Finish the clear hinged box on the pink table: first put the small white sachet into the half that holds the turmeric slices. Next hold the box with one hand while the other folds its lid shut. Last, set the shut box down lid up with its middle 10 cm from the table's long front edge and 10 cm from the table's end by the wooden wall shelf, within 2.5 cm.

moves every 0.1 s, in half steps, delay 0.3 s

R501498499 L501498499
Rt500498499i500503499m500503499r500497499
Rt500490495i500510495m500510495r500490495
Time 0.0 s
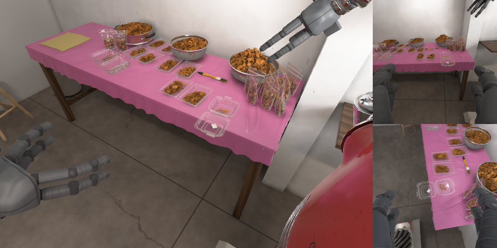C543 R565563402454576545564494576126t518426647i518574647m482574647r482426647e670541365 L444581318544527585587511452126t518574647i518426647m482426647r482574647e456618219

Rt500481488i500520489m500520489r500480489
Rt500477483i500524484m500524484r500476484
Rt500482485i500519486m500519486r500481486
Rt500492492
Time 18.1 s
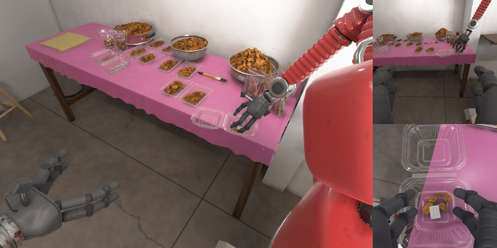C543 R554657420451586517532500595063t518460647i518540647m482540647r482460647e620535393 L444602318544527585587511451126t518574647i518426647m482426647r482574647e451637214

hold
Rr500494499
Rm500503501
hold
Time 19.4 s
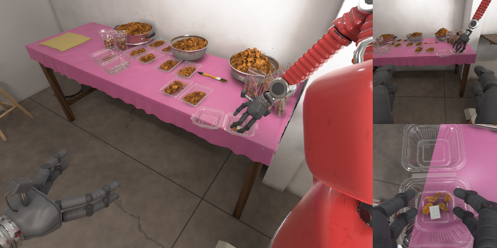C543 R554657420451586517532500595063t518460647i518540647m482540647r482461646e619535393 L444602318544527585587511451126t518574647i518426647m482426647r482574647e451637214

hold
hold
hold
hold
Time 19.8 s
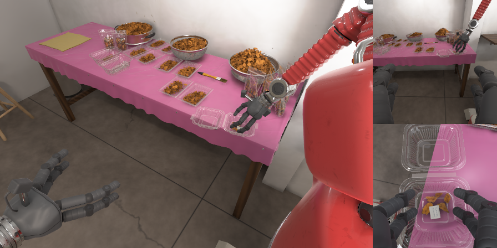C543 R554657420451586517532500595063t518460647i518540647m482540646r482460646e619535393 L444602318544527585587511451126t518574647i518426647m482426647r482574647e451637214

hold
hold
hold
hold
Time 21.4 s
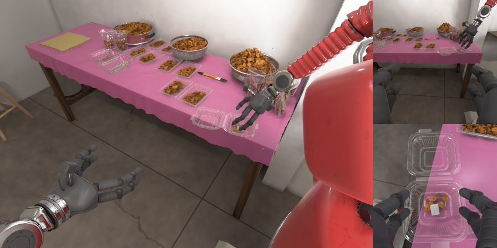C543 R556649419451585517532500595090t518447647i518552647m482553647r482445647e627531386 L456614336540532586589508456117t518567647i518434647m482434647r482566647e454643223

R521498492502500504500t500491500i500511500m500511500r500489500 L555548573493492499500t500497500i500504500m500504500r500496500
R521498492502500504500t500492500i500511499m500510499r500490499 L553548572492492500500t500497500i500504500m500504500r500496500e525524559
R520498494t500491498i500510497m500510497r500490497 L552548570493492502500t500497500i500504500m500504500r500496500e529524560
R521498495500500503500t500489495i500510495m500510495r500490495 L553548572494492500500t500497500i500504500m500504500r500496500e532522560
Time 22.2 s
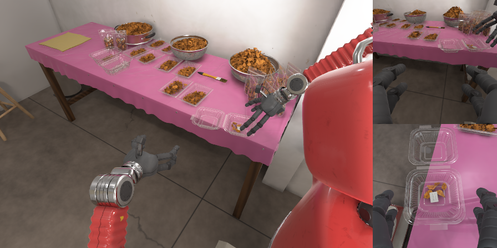C543 R564649417445582518532500595126t518419643i518580643m482580643r482420643e642537379 L478637369530541586594503465099t518559647i518444647m482444647r482556647e464652248

R520498494t500501500m500501500 L555548573494492500500t500497500i500505500m500505500r500496500
R517498494500500503500 L550548569493492502500t500497500i500505500m500505500r500495500
R511498494 L546550568494492500500t500496500i500505500m500505500r500495500
L539554564494494500500t500496500i500505500m500505500r500495500
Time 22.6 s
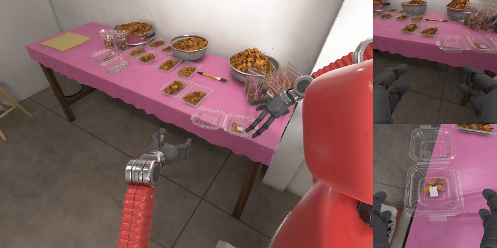C543 R568649415443580519532500595126t518415640i518585640m482584640r482415640e649541375 L490648385526546585595501470089t518554647i518449647m482449647r482551647e473654262

R501498499 L530558558t500496500i500505500m500505500r500495500e545504542
L522562553t500496500i500505500m500505500r500495500
L517564546t500496500i500505500m500505500r500495500
L511554538t500496500i500505500m500505500r500495500
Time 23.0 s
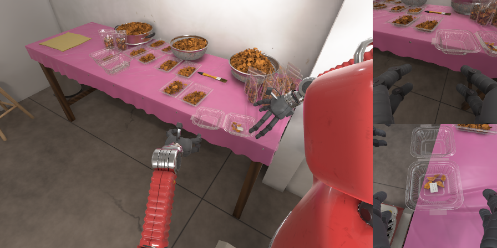C543 R570649414442579519532500595126t518415640i518585640m482585640r482415640e652542373 L499660400522550584597500474079t518549647i518455647m482455647r482546647e482654273

L507538525t500496500i500505500m500505500r500495500
L503518514t500496500i500505500m500505500r500495500
L500504503t500495500i500505500m500505500r500495500
Lt500495500i500505500m500505500r500495500
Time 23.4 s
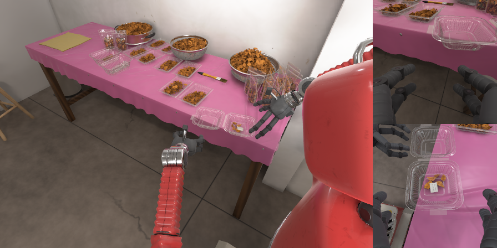C543 R570649414442579519532500595126t518415640i518585640m482585640r482415640e652542373 L503673410522550584597500474068t518544647i518461647m482460647r482540647e488654279

Lt500495500i500505500m500505500r500495500
Lt500495500i500505500m500505500r500495500
Lt500495500i500505500m500505500r500495500
L501496499t500495500i500505500m500505500r500495500
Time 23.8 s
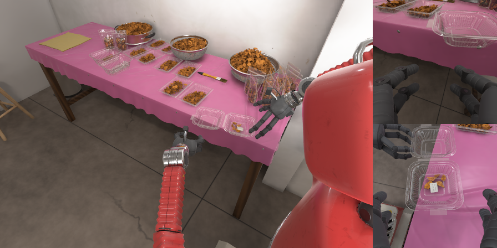C543 R570649414442579519532501595126t518415640i518585640m482585640r482415640e652542373 L503675411522550584597500474056t518538647i518466647m482466647r482534647e488653280

Lt500495500i500505500m500505500r500495500
Lt500495500i500505500m500505500r500495500
L500496500t500494500i500505500m500505500r500495500
Lt500494500i500505500m500505500r500495500
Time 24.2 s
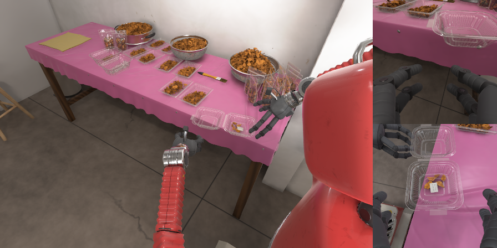C543 R570649414442579519532501595126t518415640i518585640m482585640r482415640e652542373 L503674411522550584597500474044t518532647i518472647m482472647r482528647e488653280

Lt500494500i500505500m500506500r500495500
Lt500494500i500505500m500505500r500495500
Lt500494500i500505500m500506500r500494500
Lt500494500i500505500m500506500r500494500
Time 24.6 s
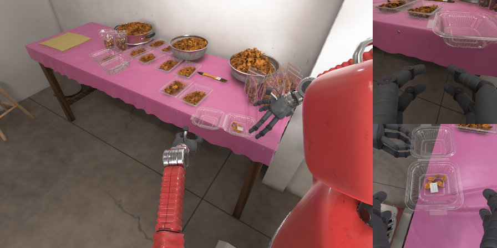C543 R570649414442579519532501595126t518415640i518585640m482585640r482415640e652542373 L503674411522550584597500474031t518525647i518478647m482478647r482522647e488653280

R503506500 Lt500494500i500506500m500506500r500494500
R503516500501500501500 Lt500494500i500506500m500506500r500494500
R503528500 Lt500494500i500506500m500506500r500494500
R503538497 Lt500494500i500506500m500506500r500494500
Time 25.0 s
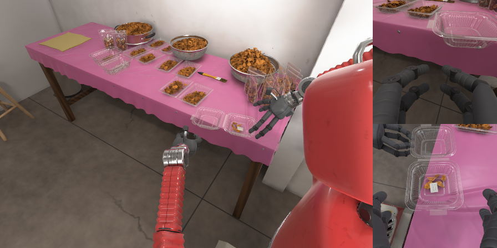C543 R570649414442579519532500595126t518415640i518585640m482585640r482415640e652543373 L503674411522550584597500474017t518517647i518484647m482485647r482516647e488653280

R501536499 Lt500494500i500506500m500506500r500494500
R501528499 Lt500494500i500506500m500505500r500494500
R501516499 Lt500495498i500507497m500507497r500493497
R501504499 Lt500486493i500521489m500521489r500479489
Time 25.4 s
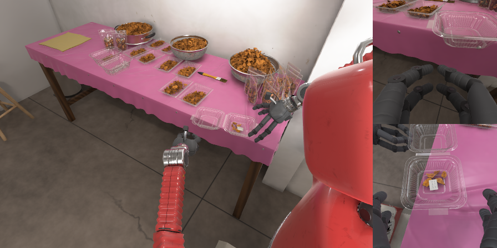C543 R571657414441579520532500595126t518415640i518585640m482585640r482415640e650546379 L503674411522550584597500474002t518509647i518491647m482492647r482509647e488653280

Lt500486493i500521489m500521489r500479489
R501498499 Lt500493498i500510496m500510496r500490496
Rm500499501r500499500 Lt500497499i500505498m500506498r500495498
Rt500504503i500496503m500495503r500503502 Li500505498m500505498
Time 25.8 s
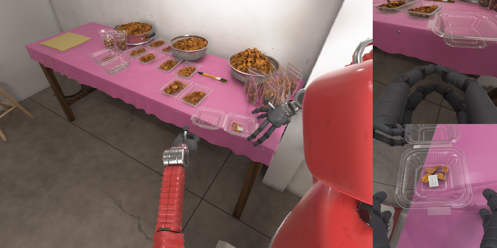C543 R571660414442579520532500595126t518415640i518585640m482585640r482415640e650547381 L503674411522550584597500474000t518506647i518494647m482494647r482506647e488653280

Rt500508505i500493505m500492505r500507505 Lt500497498i500505498
Rt500510506i500490506m500490506r500510506 Lt500497498
Rt500510504i500489504m500489504r500511505 Lr500495497
Rt500508502i500493502m500494502r500511503 Lt500497498m500505497
Rt500506500m500496500r500504501
Rt500493497m500496500r500503500
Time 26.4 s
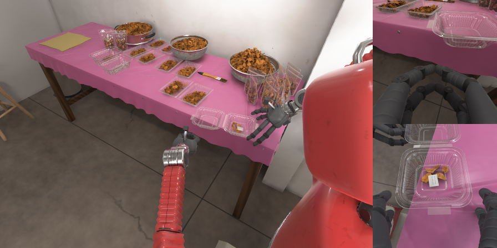C543 R571660414442579520532500595126t518424646i518577645m482577645r482422645e649547381 L503674411522550584597500474000t518507647i518494647m482494647r482506647e488653280

Rt500494498i500493502m500497501r500503501 Li500504498r500495498
Rt500500501i500489503m500493502r500509502
Rt500506504i500490502m500493502
Ri500492501m500493501r500507501 Li500504498
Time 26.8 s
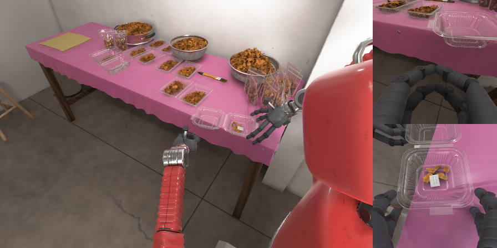C543 R571660414442579520532500595126t518425645i518573646m482569647r482430647e649547381 L503674411522550584597500474000t518507646i518494647m482494646r482506646e488653280

Rr500504500 Lt500497499m500504498r500496498
Rt500505502
hold
Lt500498498
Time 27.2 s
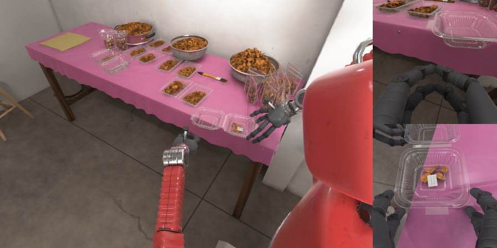C543 R571660414441579520532500595126t519424646i518567647m482561648r482439648e650548381 L503674411522550584597500474000t518507646i518494647m482494646r482506646e488653280

hold
hold
Le490494499
Lt500497499e470480500
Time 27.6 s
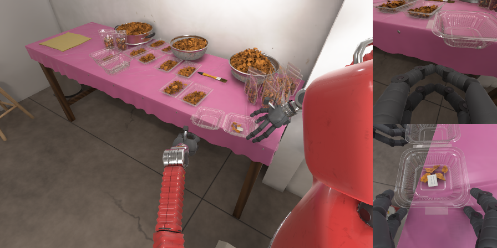C543 R571660414441579520532500595126t519424646i518567647m482560648r482441648e650548381 L503674411522550584597500474000t518507646i518494646m482494646r482507646e488653280

Le458470501
Le456468503
Le458464504
Le462462506
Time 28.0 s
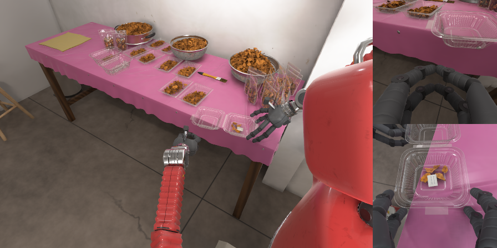C543 R571660414441579520532500595126t519424646i518567647m482560648r482441648e650548381 L503674411522550584597500474000t518507646i518495646m482494646r482507646e483650280

Le465460508
Le468458508
L506500511m500503498r500497498e486466517
L515502528i500503498e510472534
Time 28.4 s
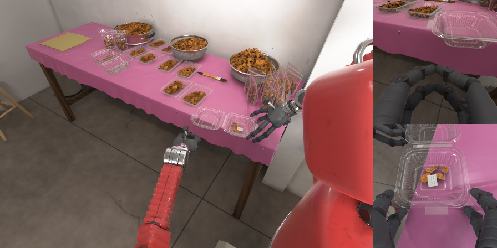C543 R571660414441579520532500595126t519424646i518567646m482560648r482441648e650548381 L503674411522550584597500475000t518507646i518495646m482494646r482507646e475642281

L524500547e530472550
L528496564e550468563
L517476557e541462555
L494444536503502500500t500498499e508460529
